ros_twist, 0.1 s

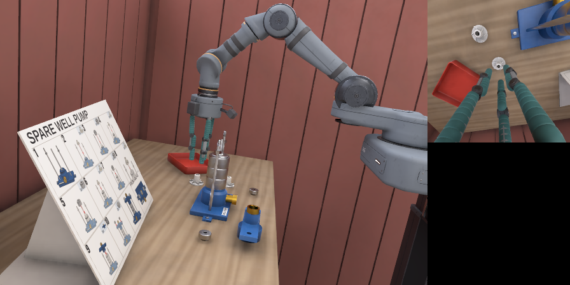R 630 -108 90, 0 0 -100, -49 87 0, 33. Base. Camera 461 1018 410, 11 -97 -23, -98 -14 13

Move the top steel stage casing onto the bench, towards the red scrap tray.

twist: {linear: {x: -0.002, y: 0.004, z: 0.242}, angular: {x: 0.00, y: 0.00, z: 0.00}}
gripper: {position: 0.033}
cmd_vel: {linear: {x: 0.000, y: 0.000}, angular: {z: 0.00}}
